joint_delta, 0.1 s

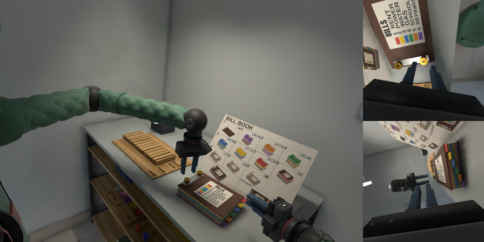R joints 73 66 -89 110 -2 34 -16, 731 -202 137, 20 98 -7, 0 -7 -100, 14. L joints 84 36 -84 110 -94 94 -38, 712 60 111, 0 0 -100, -93 36 0, 34. Torso joints 568. Base. Camera 139 -436 605, 67 65 -36, 72 -68 10

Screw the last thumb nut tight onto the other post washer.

L516498513500521518502533 B500500500
